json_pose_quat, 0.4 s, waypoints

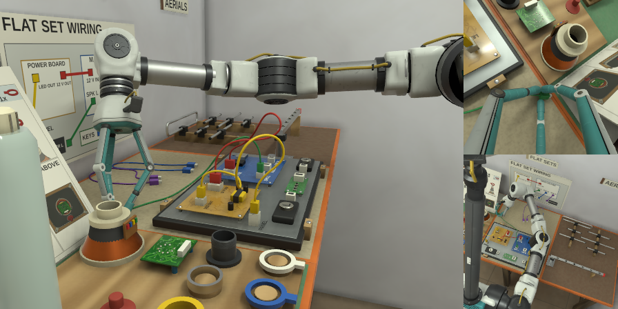R 694 183 762, -23 38 -90, 87 49 -1, 12, tips 0 -6 199, 6 4 200, -21 12 201. Base. Camera 315 671 1042, 32 -90 -29, -94 -34 1
{"arm": {"position": [0.694, 0.183, 0.762], "rotation": [0.201, -0.491, -0.840, -0.110], "gripper": 0.012, "thumb": [0.000, -0.006, 0.199], "index": [0.006, 0.004, 0.200], "middle": [-0.021, 0.012, 0.201]}, "base": [0.000, 0.000, 0.000]}

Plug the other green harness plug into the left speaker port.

{"arm": {"position": [0.694, 0.184, 0.760], "rotation": [0.202, -0.491, -0.840, -0.109], "gripper": 0.000, "index": [0.005, 0.003, 0.199], "middle": [-0.004, 0.002, 0.200]}}
